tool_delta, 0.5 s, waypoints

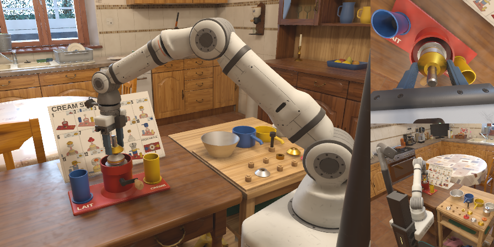R -247 411 935, 1 100 0, 39 0 92, 56. Base. Camera 582, -1 33 94, 100 3 0

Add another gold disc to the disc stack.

R501500523500500500492
